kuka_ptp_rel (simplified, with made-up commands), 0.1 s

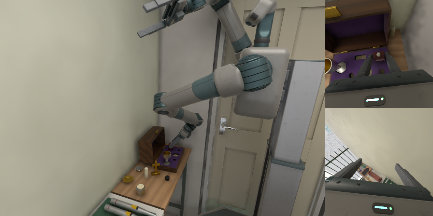R joints 150 -5 -102 101 76 -28 117, 451 352 776, 49 76 -42, 59 -65 -48, 128. L joints 68 -8 -124 96 32 -88 -48, 504 -100 65, 60 9 -80, 15 -99 0, 48. Torso joints 795. Camera 83 956 661, 41 -87 -28, -90 -43 3

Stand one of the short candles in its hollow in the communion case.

L: PTP_REL {A1 1.50, A2 0.29, A3 1.29, A4 3.44, A5 1.18, A6 -2.16, A7 0.35}
